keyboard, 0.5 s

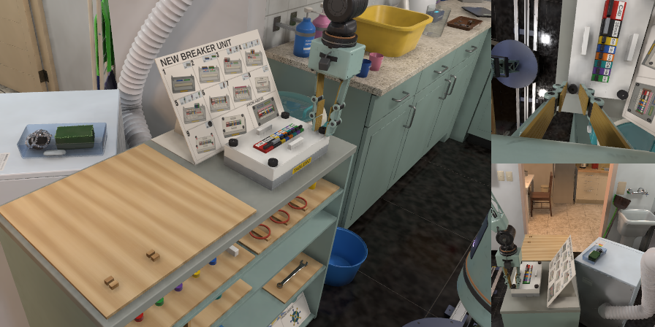R 258 582 1101, 0 100 0, -75 0 66, 33. Base. Camera 1511, 3 55 83, 100 -6 0

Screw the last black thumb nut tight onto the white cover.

> q44
